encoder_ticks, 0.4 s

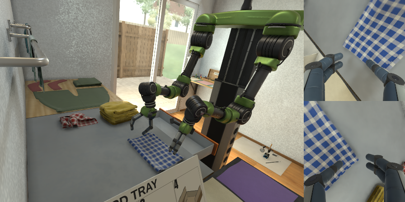R joints -10 21 84 19 -108 42, 638 -109 909, 47 -5 -88, 75 -50 43, 55, tips 0 -36 145, 12 35 147, -12 35 147. L joints -10 12 97 18 -112 40, 579 113 909, 49 2 -87, -77 -46 -45, 55, tips 0 37 145, 12 -35 146, -12 -35 147. Torso joints 678. Base. Camera 1097 499 1382, -61 -70 -36, -78 62 12
1936,2289,3003,2259,814,2527,55,0,-36,145,12,35,147,-12,35,147,1930,2180,3156,2258,777,2507,55,0,37,145,12,-35,146,-12,-35,147,678,0,0,2048

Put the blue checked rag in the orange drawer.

1975,2339,2934,2381,832,2691,55,0,-37,145,12,36,147,-12,36,146,1942,2174,3171,2387,779,2698,55,0,36,145,12,-36,146,-12,-35,146,678,0,0,2048
